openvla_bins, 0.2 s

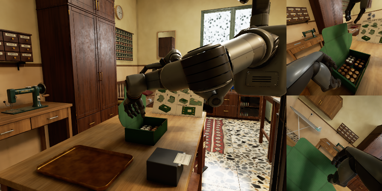R 18 -91 1109, -34 90 27, -89 -40 22, 31, tips 17 23 124, 26 71 125, 6 71 124, -15 71 121. L -18 88 879, 34 83 45, 61 17 -77, 32, tips 17 -23 123, 26 -70 125, 6 -72 124, -15 -72 121. Camera 400, -1 -99 -15

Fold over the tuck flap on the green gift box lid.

101 118 116 128 141 135 83 128 128 128 128 128 128 128 128 128 128 128 128 117 125 117 139 90 108 70 128 132 129 129 126 128 128 127 128 128 128 128
